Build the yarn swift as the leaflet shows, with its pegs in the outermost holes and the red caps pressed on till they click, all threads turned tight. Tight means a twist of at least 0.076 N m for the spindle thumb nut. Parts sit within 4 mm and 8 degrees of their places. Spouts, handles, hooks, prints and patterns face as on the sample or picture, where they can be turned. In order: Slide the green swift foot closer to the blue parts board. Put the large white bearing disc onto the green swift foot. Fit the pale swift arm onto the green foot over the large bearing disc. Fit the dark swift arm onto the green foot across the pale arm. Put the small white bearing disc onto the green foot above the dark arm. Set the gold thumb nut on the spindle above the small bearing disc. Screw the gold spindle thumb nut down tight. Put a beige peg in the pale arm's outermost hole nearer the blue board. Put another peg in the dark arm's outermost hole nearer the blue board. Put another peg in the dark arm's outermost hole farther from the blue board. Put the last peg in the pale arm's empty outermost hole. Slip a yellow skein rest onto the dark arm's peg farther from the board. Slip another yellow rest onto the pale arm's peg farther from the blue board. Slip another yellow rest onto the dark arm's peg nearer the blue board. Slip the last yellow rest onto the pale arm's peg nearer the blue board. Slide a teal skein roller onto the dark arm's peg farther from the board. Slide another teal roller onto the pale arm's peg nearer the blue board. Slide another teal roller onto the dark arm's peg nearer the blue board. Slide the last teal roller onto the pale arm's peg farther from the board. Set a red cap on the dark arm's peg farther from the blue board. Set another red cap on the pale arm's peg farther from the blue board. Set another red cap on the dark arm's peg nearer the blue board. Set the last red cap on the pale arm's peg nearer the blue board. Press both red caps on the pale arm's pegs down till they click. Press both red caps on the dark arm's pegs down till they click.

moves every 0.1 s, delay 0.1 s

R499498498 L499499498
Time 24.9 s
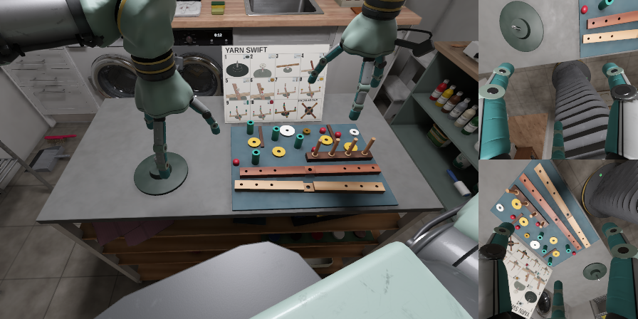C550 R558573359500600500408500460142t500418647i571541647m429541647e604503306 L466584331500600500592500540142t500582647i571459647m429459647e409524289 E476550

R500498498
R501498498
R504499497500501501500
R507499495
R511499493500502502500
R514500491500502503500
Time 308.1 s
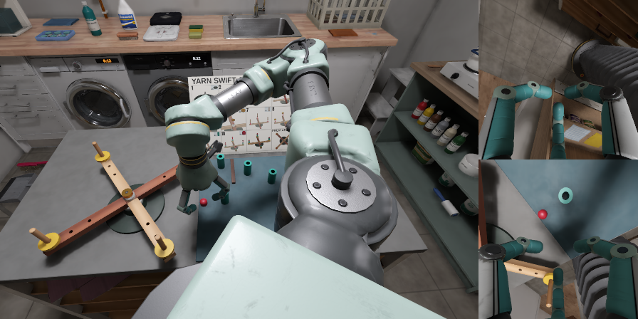C547 R475629334499600499551500414053t500466635i530517636m470517635e536556368 L381586203500600500547500588022t500519633i517490633m484491633e394532134 E439547

R532522538
R522519526
R514516515
R507511507
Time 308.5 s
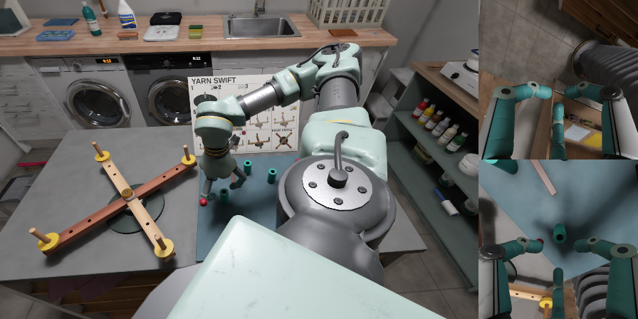C547 R485636347499600499551500414053t500466635i530517636m470517635e551557364 L381586203500600500547500588022t500519633i517490633m484491633e394532134 E439547

hold
R501501500
hold
hold
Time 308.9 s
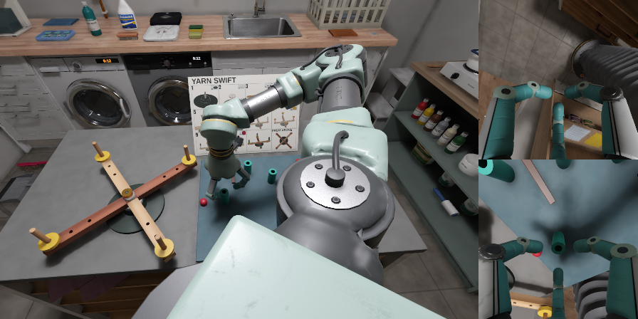C547 R487639349499600500551500414053t500466635i530517636m470517635e553557363 L381586203500600500547500588022t500519633i517490633m484491633e394532134 E439547

hold
hold
R500498498
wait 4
R500501499t500505497i496498497m504498497
R500502499
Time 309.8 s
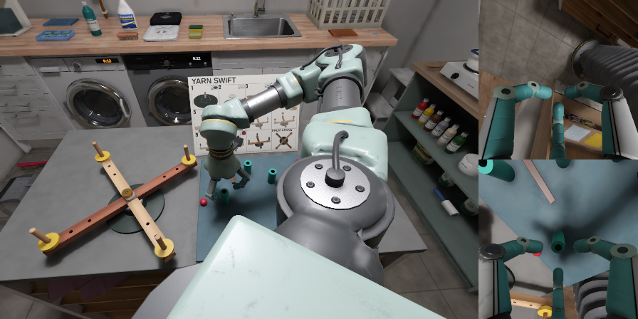C547 R487639349499600500551500414053t500466635i530517636m470517635e552557364 L381586203500600500547500588022t500519633i517490633m484491633e394532134 E439547

R500504499i496498498m504498498
R500505499i497498499m503498499
R501505499i495498500m505497500
R501505499t500501500
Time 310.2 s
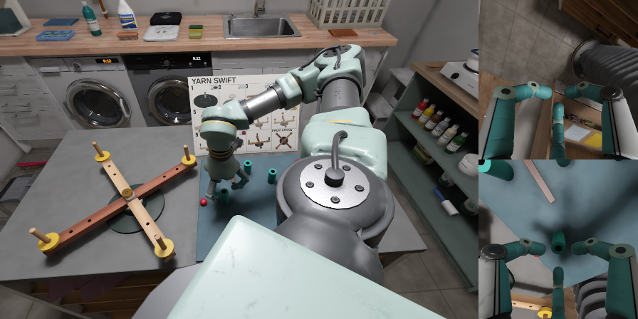C547 R487640349499600500551500414043t500471633i526515633m474515633e552557364 L381586203500600500547500588022t500519633i517490633m484491633e394532134 E439547

R501504500t500500499i496498498m503498498
R501504500t500509496i487492493m513493493
R500505499t500503500i497498499m503498499
R500505499t500506498i494496497m507496497
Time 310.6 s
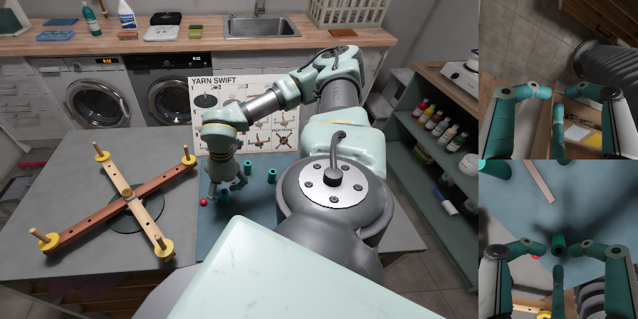C547 R487642349499600500551500414031t500473631i519511631m481511630e551558364 L381586203500600500547500588022t500519633i517490633m484491633e394532134 E439547

R500507499t500499502i506504503m494504503
R501509499m494503503
R501512499
R501514499t500499501
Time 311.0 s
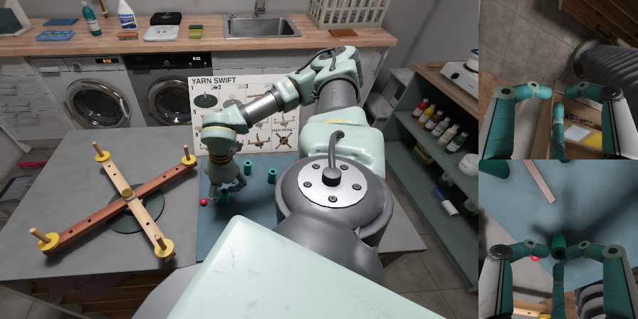C547 R487644349499600500551500414029t500476632i519511631m481511631e551558364 L381586203500600500547500588022t500519633i517490633m484491633e394532134 E439547

R501513499
R501511499
hold
hold
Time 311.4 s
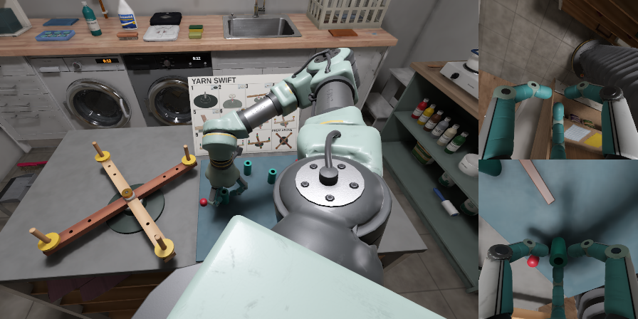C547 R487648349499600500551500414033t500475633i521513632m479512632e549560364 L381586203500600500547500588022t500519633i517490633m484491633e394532134 E439547

hold
hold
Rt500505500i497498501m504498500
Rt500506500
Rt500505500i496497500m504498500
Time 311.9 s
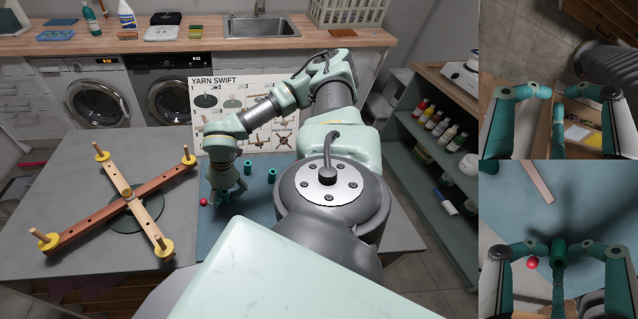C547 R487649349499600500551500414032t500476633i521512632m479512632e549560365 L381586203500600500547500588022t500519633i517490633m484491633e394532134 E439547

Rt500504500i495497500m504498500
Rt500501500i498499500m504498500
Rt500499499i499499499m501499499
Rt500501498i496497497m504498497
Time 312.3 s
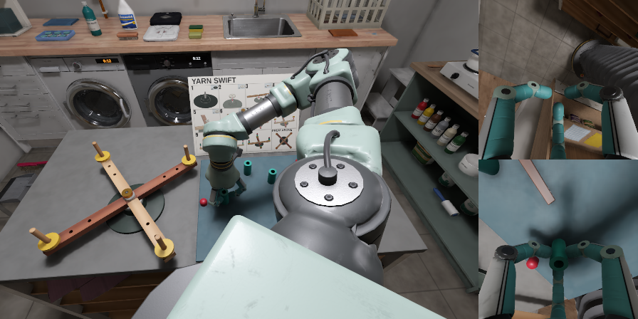C547 R487649349499600500551500414023t500481633i517510634m483510633e549560365 L381586203500600500547500588022t500519633i517490633m484491633e394532134 E439547

Rt500503498i494497496
R501498499t500503498
R500493499i495498497
R498486498m504498498
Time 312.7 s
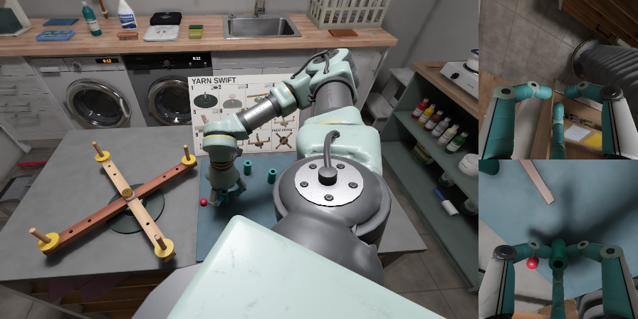C547 R487649349499600500551500414022t500481632i517510632m483509632e549560365 L381586203500600500547500588022t500519633i517490633m484491633e394532134 E439547

R487477494e488494504
R473471489i496497498e473492508
R456469483500499500500e454493512
R443470479
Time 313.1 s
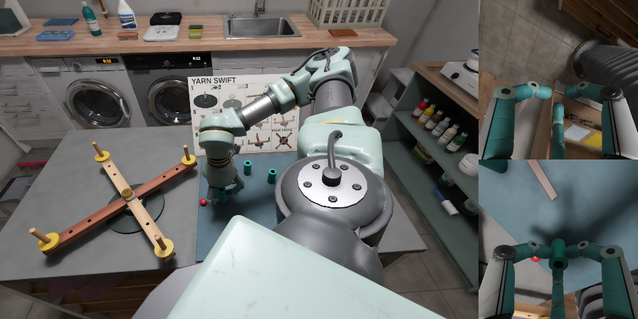C547 R484644348499600500551500414022t500481632i517510632m483509632e547559365 L381586203500600500547500588022t500519633i517490633m484491633e394532134 E439547

R436472476
R432473474
R432473473
R432473473
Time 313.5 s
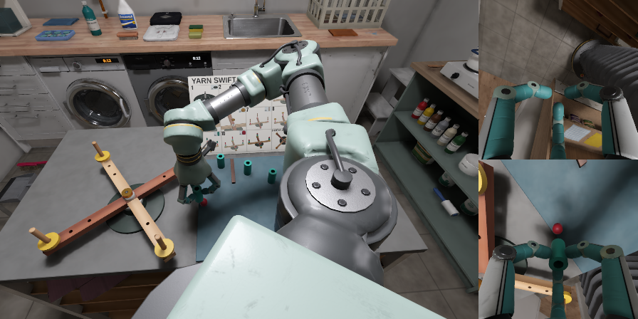C547 R466636342500600500552500415022t500481632i517510632m483509632e528557369 L381585203500600500547500588022t500519633i517490633m484491633e394532134 E439547

R432473473
R432473473500499500500
R432473474
R432474474
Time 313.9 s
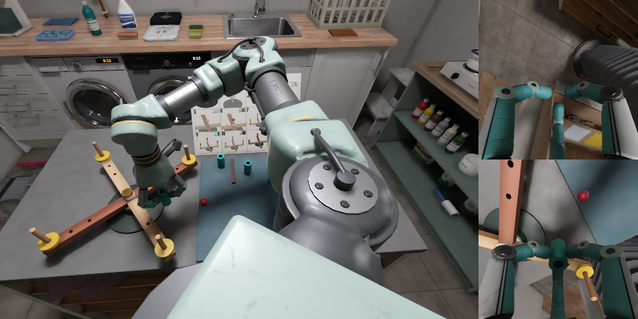C547 R446628334500600500552500415022t500481632i517510632m483509632e506555368 L382585203500600500547500588022t500519633i517490633m484491633e394532134 E439547

R432474474
R432474474
R432473473
R432474473
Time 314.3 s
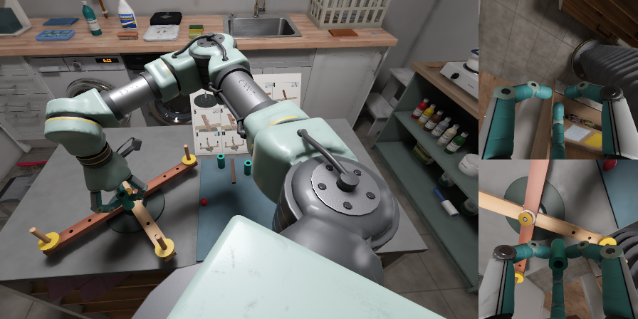C547 R425621326500600500553500415022t500481632i517510632m483509632e485551361 L382586203500600500547500588022t500519633i517490633m484491633e394532134 E439547

R432473474
R432474474500499501500
R433474474
R435475475
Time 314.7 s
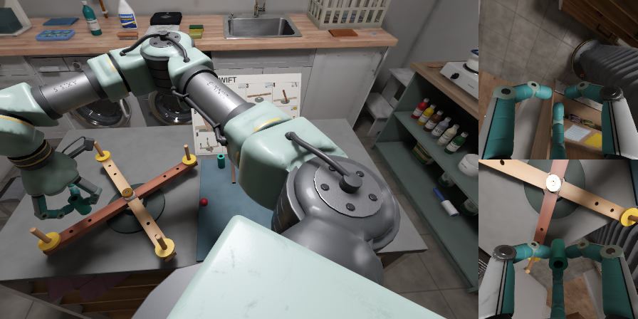C547 R404613319500600500553500415022t500481632i517510632m483509632e467547351 L382586203500600500547500588022t500519633i517490633m484491633e395532134 E439547

R441479477
R450485480t500502499i496496497
R463493486
R477500491
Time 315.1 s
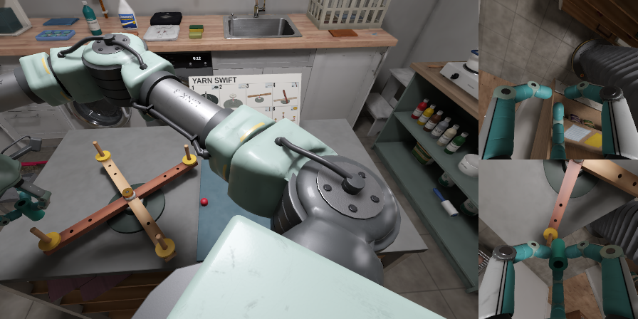C547 R385607311500600500553500415022t500481632i517509632m483509632e452543336 L382586203500600500547500588022t500519633i517490633m484491633e395532134 E439547

R489502496
hold
R500500500
hold
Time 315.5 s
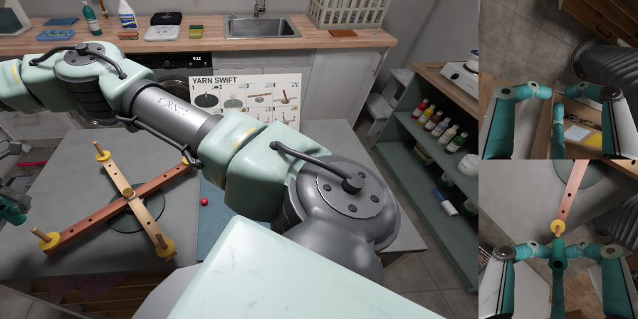C547 R379607309500600500553500415022t500480632i517509632m484509632e447544330 L382586203500600500547500588022t500519633i517490633m484491633e395532134 E439547

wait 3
R502499501
R503499502
hold
R503499501
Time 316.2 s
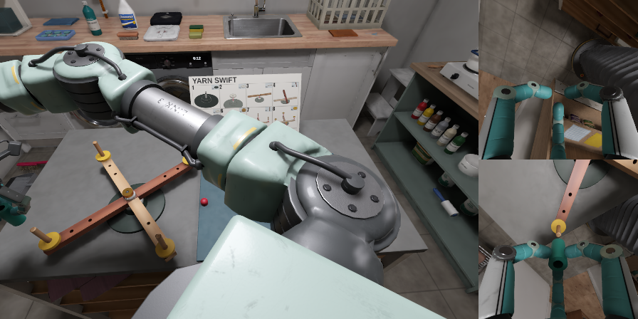C547 R379608309500600500553500415022t500480632i517509632m484509632e447544330 L382586203500600500547500588022t500519633i517490633m484491633e395532134 E439547

hold
hold
R502505500
R502512500
R502521499
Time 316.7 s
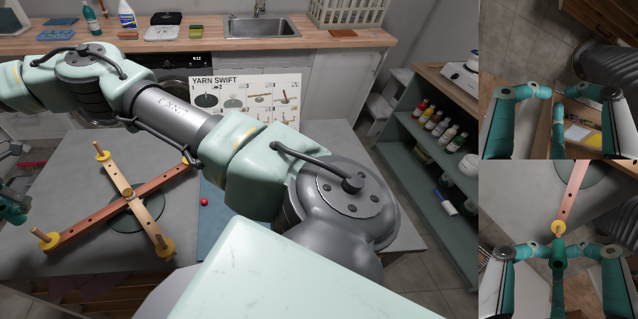C547 R379608309500600500553500415022t500480632i517509632m484509632e447544330 L382586203500600500547500588022t500519633i517490633m484491633e395532134 E439547

R502527499
R502526499
R502521500
R502516500
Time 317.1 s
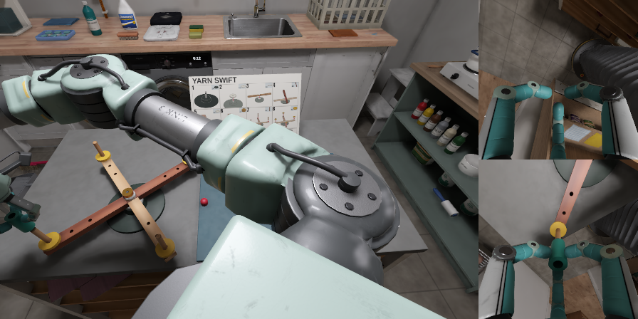C547 R379616309500600500553500416022t500480632i517509632m484509632e447549330 L382586203500600500547500588022t500519633i517490633m484491633e395532134 E439547

R502512500i496498497m504497497
R502508500
hold
hold
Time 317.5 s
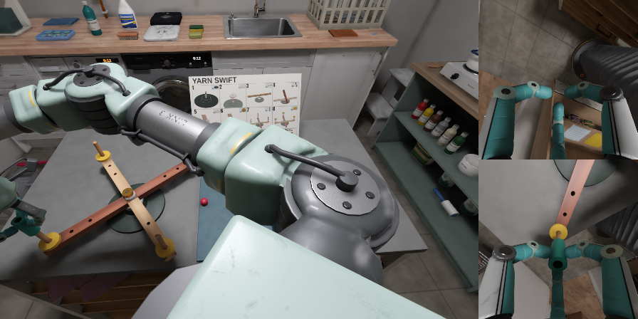C547 R379620309500600500554500416022t500480632i517509632m483508631e447552330 L382586203500600500547500588022t500519633i517490633m484491633e395532134 E439547

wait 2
R502505500
R502513500
R502526500
R502534500
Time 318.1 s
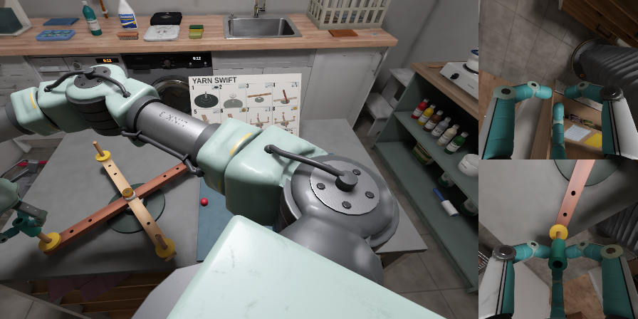C547 R379621309500600500553500415022t500480632i517509631m483508631e447553330 L382586203500600500547500588022t500519633i517490633m484491633e395532134 E439547

R502535500
R502528500
R502517500
R502508500
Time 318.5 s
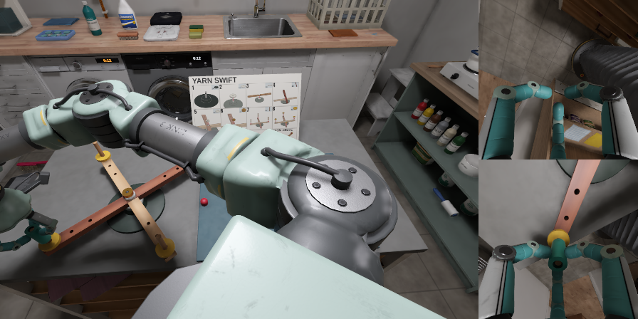C547 R379632309500600500553500415022t500480632i517509631m484508631e446559329 L382586203500600500547500588022t500519633i517490633m484491633e395532134 E439547

hold
hold
hold
Rt500502499i497498499m503499498
Rt500501500i499499500m501500500
